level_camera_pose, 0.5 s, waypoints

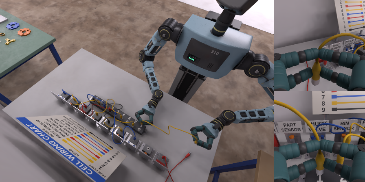R 76 837 304, -51 11 -86, -86 3 51, 0, tips 19 -5 107, 19 6 107, -19 13 108, -19 -11 107. L 327 719 176, -83 18 -53, -54 0 84, 0, tips 19 5 107, 19 -7 109, -19 -17 107, -19 7 108. Base. Camera 930, 5 84 54, 100 -6 0
R519709326449511414414503551000t500500500i500500500m500500500r500500500 L582680294417518447446500584000t500500500i500500500m500500500r500500500 B500500500

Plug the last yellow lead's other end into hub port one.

R515711322419500442442500581001t500509494i500486488m500484488r500514489 Lt500491493i500514487m500515490r500486488 B500501500
